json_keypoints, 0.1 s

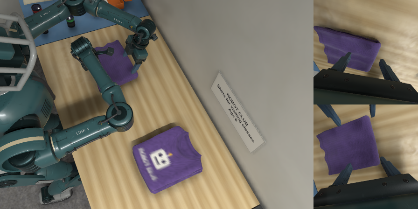R 368 96 94, 28 6 -96, 7 -100 -4, 83. L 500 106 91, -30 3 -95, 7 -100 -5, 83. Base. Camera 248 -595 1134, 25 40 -88, 93 -36 10
{"right": {"points": [334.0, 89.3, 209.3, 364.4, 147.1, 96.4, 371.3, 44.9, 92.4]}, "left": {"points": [535.7, 102.8, 205.4, 503.1, 54.7, 88.5, 496.3, 157.1, 93.4]}, "base": [0.0, 0.0, 0.000]}

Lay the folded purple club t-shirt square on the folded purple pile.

{"right": {"points": [335.7, 65.9, 203.0, 365.9, 122.5, 92.3, 371.8, 34.4, 84.4]}, "left": {"points": [536.8, 78.6, 201.2, 504.1, 43.0, 82.7, 498.2, 131.2, 91.1]}, "base": [0.0, 0.1, 0.000]}
